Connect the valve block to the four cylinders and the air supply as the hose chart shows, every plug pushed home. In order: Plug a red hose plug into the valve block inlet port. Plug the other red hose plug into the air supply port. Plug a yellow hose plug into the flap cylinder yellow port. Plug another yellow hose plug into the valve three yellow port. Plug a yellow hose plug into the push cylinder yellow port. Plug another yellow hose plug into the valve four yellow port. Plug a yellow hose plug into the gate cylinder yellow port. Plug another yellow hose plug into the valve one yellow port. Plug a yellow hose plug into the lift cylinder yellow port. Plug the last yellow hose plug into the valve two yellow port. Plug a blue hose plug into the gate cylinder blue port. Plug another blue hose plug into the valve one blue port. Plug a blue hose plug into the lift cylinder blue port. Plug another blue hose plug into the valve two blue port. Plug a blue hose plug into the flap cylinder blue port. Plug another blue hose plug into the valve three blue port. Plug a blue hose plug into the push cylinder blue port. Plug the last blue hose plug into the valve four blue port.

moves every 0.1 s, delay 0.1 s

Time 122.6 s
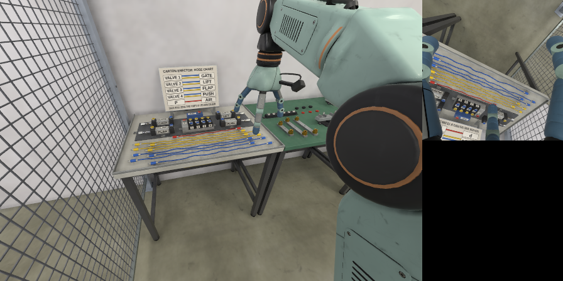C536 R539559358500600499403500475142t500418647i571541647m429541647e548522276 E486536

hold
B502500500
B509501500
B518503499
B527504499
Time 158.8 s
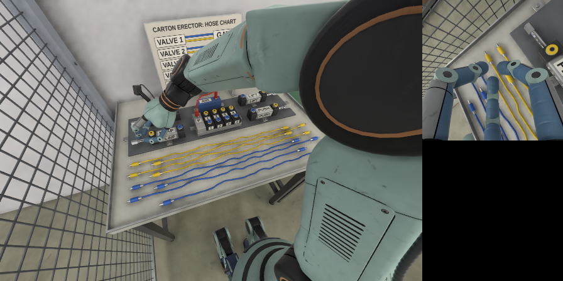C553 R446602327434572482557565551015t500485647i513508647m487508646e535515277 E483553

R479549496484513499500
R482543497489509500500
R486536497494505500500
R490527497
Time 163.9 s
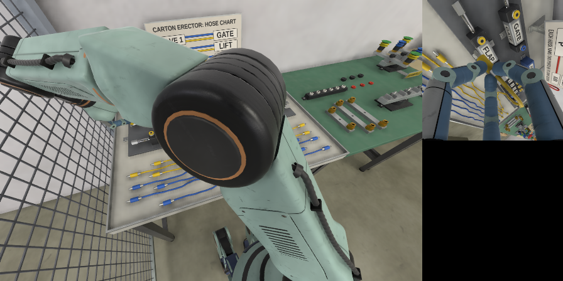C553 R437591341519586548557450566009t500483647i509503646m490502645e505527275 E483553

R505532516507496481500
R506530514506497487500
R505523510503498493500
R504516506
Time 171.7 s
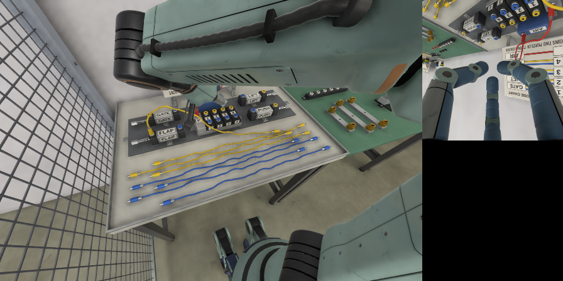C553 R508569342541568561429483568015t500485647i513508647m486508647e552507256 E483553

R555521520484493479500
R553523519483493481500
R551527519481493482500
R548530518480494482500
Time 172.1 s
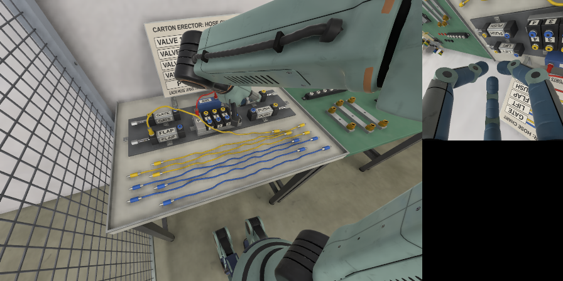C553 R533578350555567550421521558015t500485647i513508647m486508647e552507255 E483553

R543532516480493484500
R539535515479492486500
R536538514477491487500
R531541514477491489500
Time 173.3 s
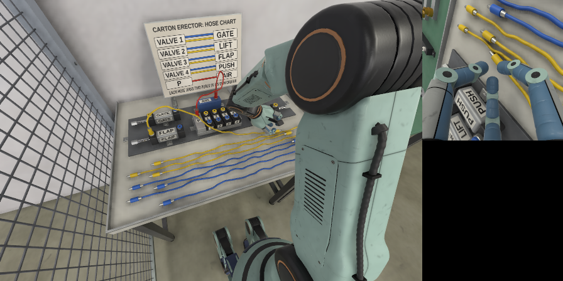C553 R571627362571568516434573485015t500485647i513508647m486508647e540522291 E483553

R503509500
R500503500
hold
R500500500
R501500501
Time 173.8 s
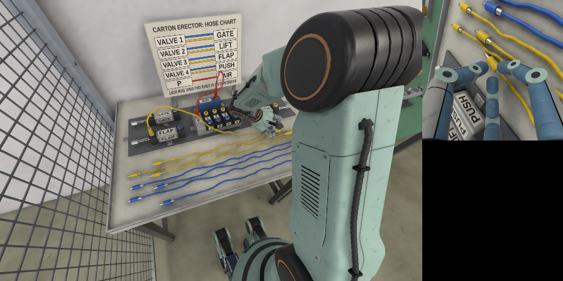C553 R572630363571568516434573485015t500485647i513508647m486508647e540524294 E483553

R503503503500503500500
R505506505500506500500
R505507505500505500500
R503506504500503500500
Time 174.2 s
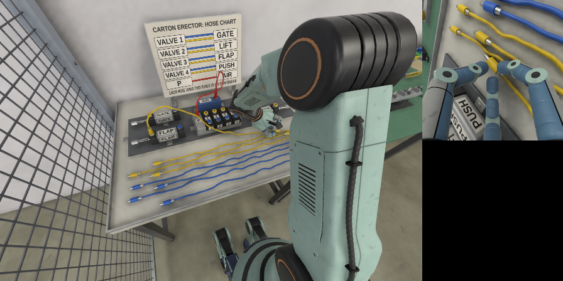C553 R574632364572568512433573488015t500485647i513508647m486508647e540525297 E483553

R501505503
R499504505
R499502507
R499501508
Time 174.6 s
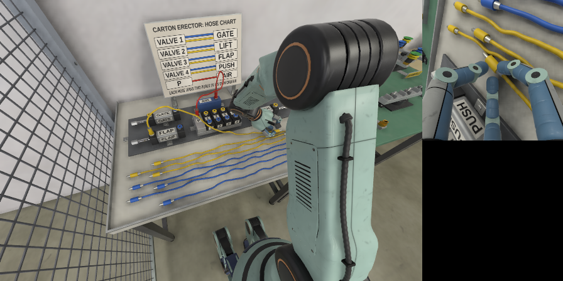C553 R574634366572568511433573489015t500485647i514508647m486508647e540528300 E483553

R499500509
R498501509i500500499
R499502506
R500503503
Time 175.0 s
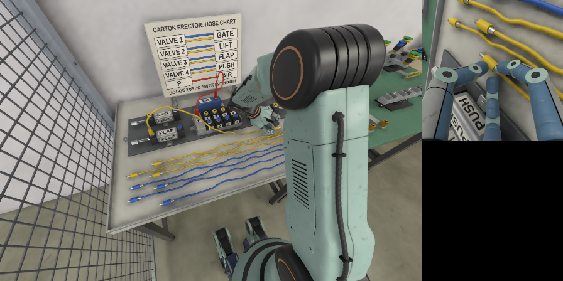C553 R573634370572568511433573489015t500485647i513507647m486508647e539530302 E483553

R501504500
R502504498
hold
Ri500501501
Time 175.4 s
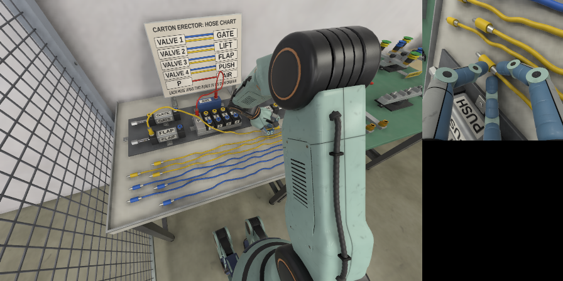C553 R574635370572568511433573489014t500485647i513507646m486506646e539530303 E483553

Rm500502500
hold
Ri501502501
Rm501503501
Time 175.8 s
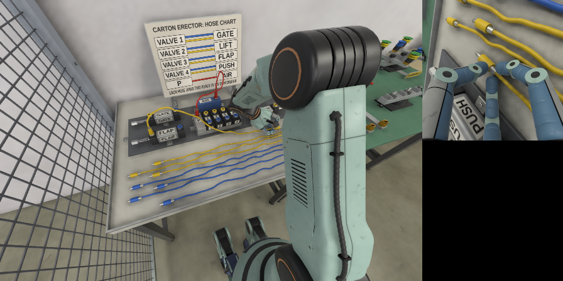C553 R574635370572568511433573489014t500485647i512506646m486506646e539530303 E483553

R502500500500498500500i502503502
R504499499500496500500
R505498499500495500500
R505499499500496500500
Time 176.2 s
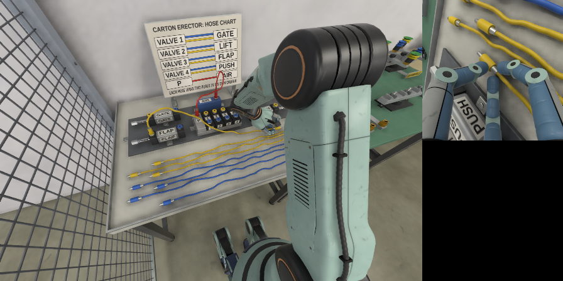C553 R575635369572568514433573487015t500485647i513508647m487508647e540529302 E483553

R503501499500497500500m499500500
R501503500i501501500m499499500
hold
Rm499500500
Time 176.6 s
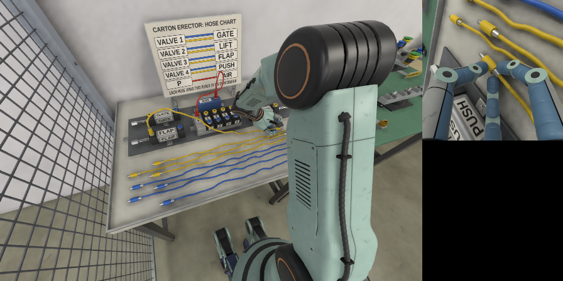C553 R576635369571568517434573484014t500485647i513507647m487507646e541528301 E483553

R501502500
hold
Ri501503501
Rt500498500i491496498m509495498
Ri484492492m515492492
Rm514493493
Ri488497494m512497494
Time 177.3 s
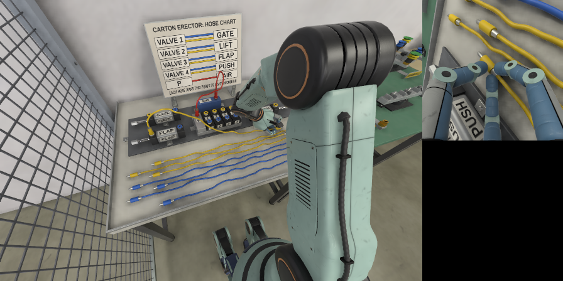C553 R576636369571568516434573484009t500483647i510503646m490503646e541529301 E483553

Ri489500495m511500495
hold
hold
Ri489499495
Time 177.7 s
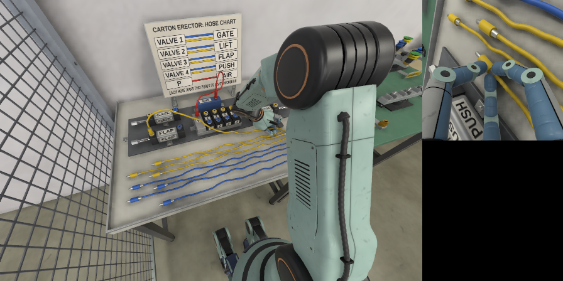C553 R576636369571568516434573484009t500483647i510502645m490502645e541529301 E483553

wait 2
R500495500
R500489500
R498482501501500502500
R496477501502501506500
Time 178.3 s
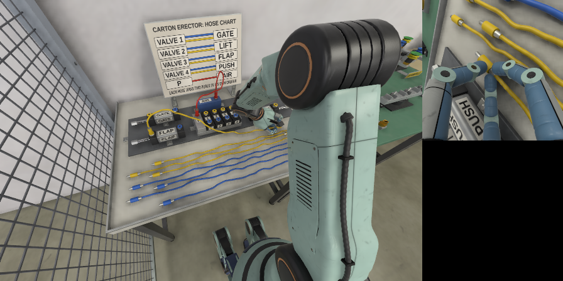C553 R576633369571568517434573484009t500483647i510502645m490502645e541527299 E483553

R492471502504502511500
R489467503505503517500
R486465504506504522500
R484465505508505524500
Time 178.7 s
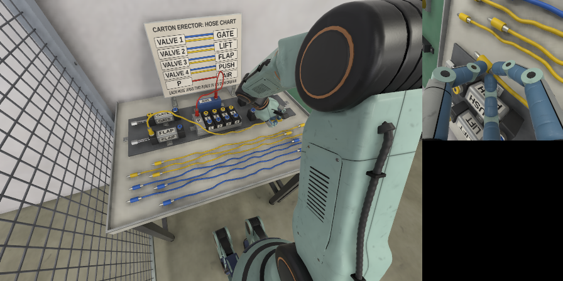C553 R572622370560578519422562490009t500483647i510502645m490502645e544520290 E483553

R483466506508505525500
R481468506507504526500
R478473507505505526500
R474481509504506526500
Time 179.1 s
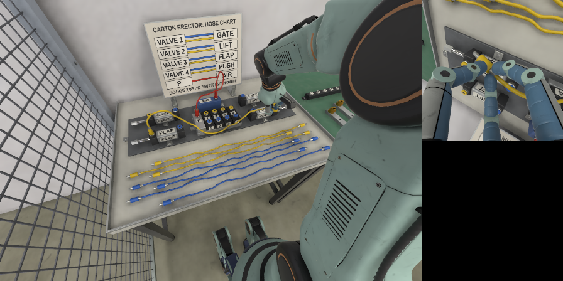C553 R564608373529592525405530502009t500483647i510502645m490502645e548514278 E483553

R469490511502506527500
R466496511501505527500
R464498511500506527500
R464499511499506527500
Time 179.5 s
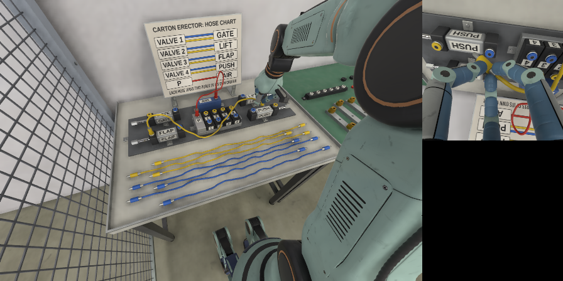C553 R549602377495596528401491511009t500483647i510502645m491502645e549513277 E483553

R464500511497505527500
R464500511496504527500
R464501511496504527500
R466504511496504525500
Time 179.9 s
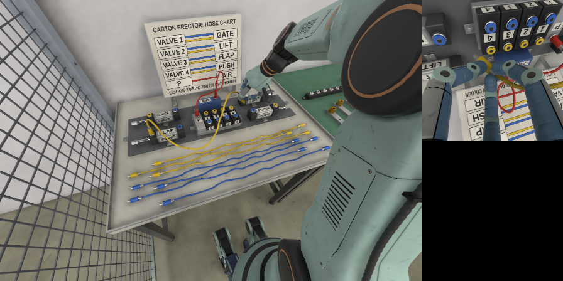C553 R533601382461588527413455520009t500483647i510502645m491503645e550516283 E483553

R471509510497504520500
R478513507498502513500
R485515504498501507500
R492514502
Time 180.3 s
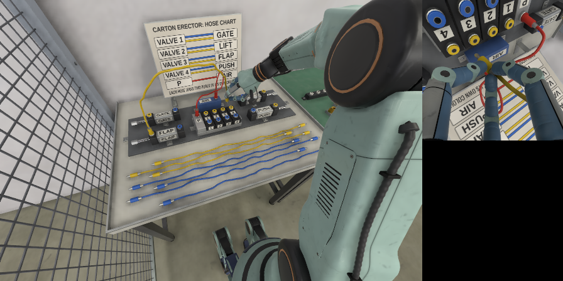C553 R519603386439575526430434526009t500483647i510502645m491503645e551520291 E483553

R496509501500500501500
hold
hold
hold
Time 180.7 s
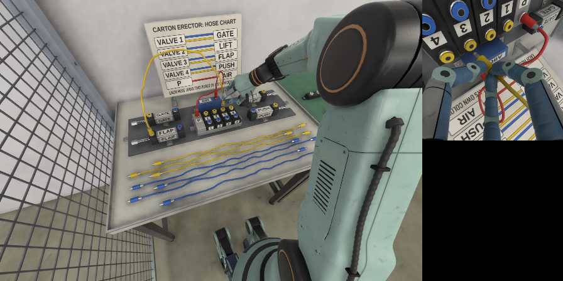C553 R517607387437573526432432527009t500483647i510502645m491503645e551522293 E483553

hold
hold
hold
hold
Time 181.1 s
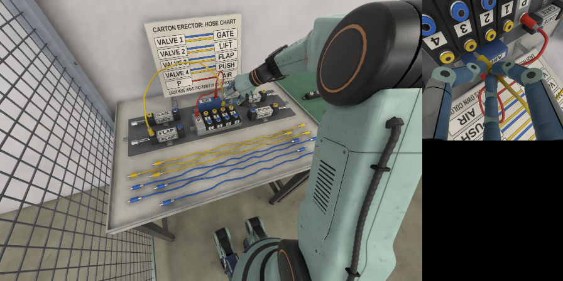C553 R517607387437573526432432527009t500483647i510502645m491503645e551522293 E483553

hold
hold
hold
hold
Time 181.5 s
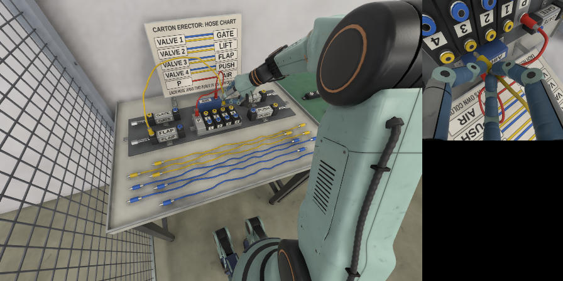C553 R517607387437573526432432527009t500483647i510502645m491503645e551522293 E483553

hold
R500503499500501503500
R501505499500502505500
R502506500500502506500
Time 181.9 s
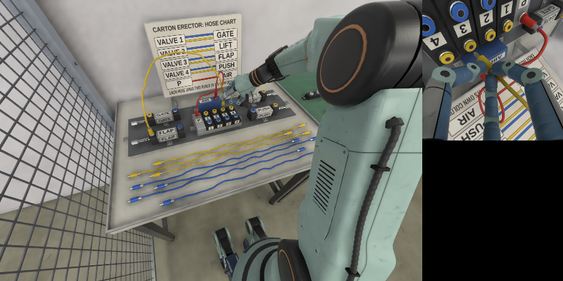C553 R517607387436572526433431528009t500483647i510502645m491503645e551522293 E483553

R501506500500501506500
R501506500501501505500
R501505500501501503500
R500505500
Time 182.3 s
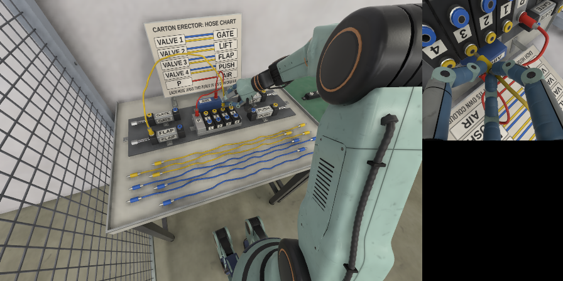C553 R517610387431567528440426529009t500483647i510502645m491503645e552523295 E483553

R500506500
R501506500
R501506500
R501506499
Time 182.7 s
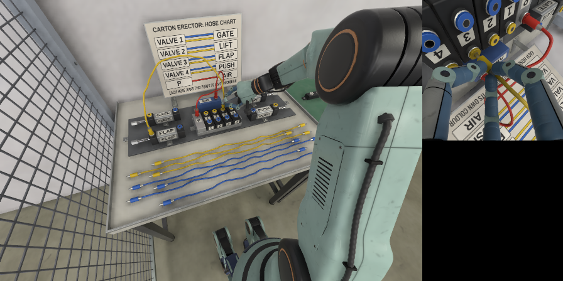C553 R518612387430566528441425529009t500483647i510502645m490503645e552524296 E483553

R501507499
R501508500
hold
hold
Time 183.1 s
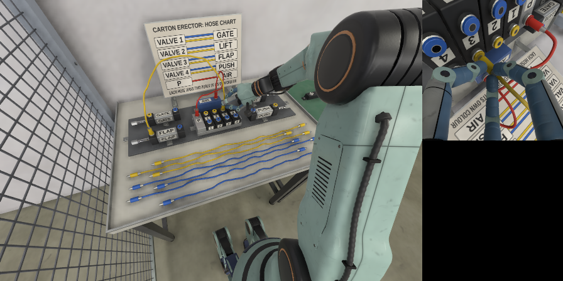C553 R518614387430566529441425529010t500483647i509504645m490505646e552524297 E483553

hold
hold
hold
R499507499
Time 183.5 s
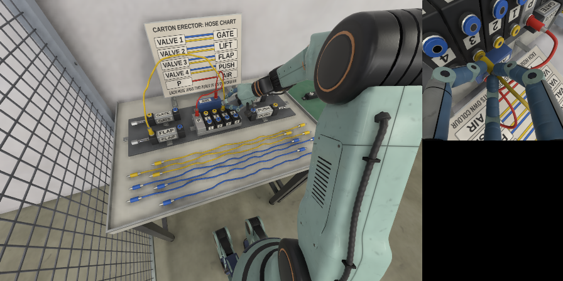C553 R518614387430566529441425529010t500483647i509505646m490506646e553524297 E483553

R500510498
R501512499
R501514499
R501516499
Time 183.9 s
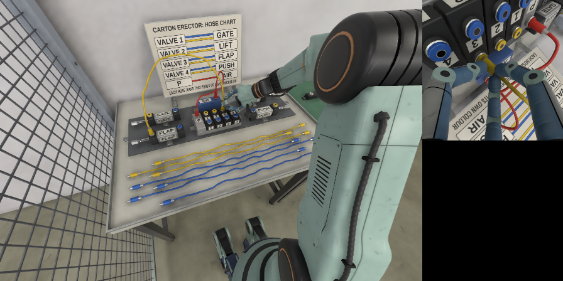C553 R519615386430565529441424528012t500483647i509507646m491509646e553525298 E483553

R501517500
R501513499
hold
hold
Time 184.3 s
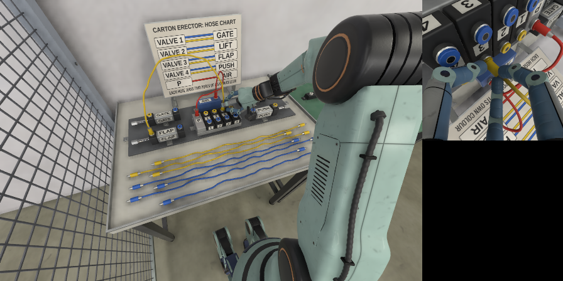C553 R519618386430565529442424528017t500483647i509513646m490514646e553525299 E483553

hold
R498510501
R497504501
R495496502
